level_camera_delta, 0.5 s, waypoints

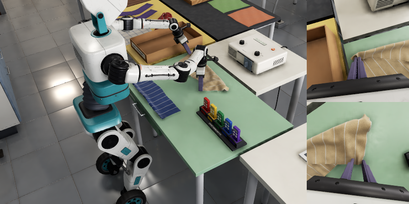R 178 1245 1568, 0 100 0, -17 1 -98, 31. L 138 1226 1941, 39 91 13, 32 0 -95, 2. Base. Camera 1999, -6 65 76, 100 9 0

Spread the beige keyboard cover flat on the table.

R500504513500500500487 L501500500500500500498 B500500500
